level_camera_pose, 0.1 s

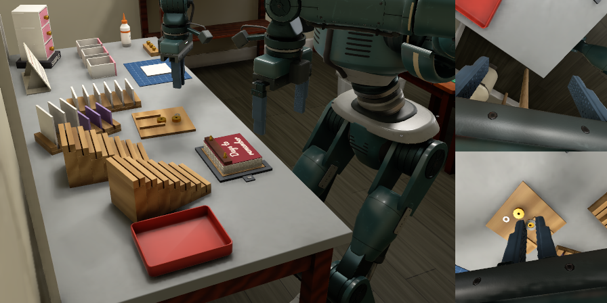R -125 521 1245, 0 100 0, -26 0 -96, 14. L 98 423 852, 0 100 -1, 67 1 74, 110. Base. Camera 1464, 0 51 86, 100 0 0
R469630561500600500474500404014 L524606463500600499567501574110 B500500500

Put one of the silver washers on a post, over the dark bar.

R472626556500600501484501401007
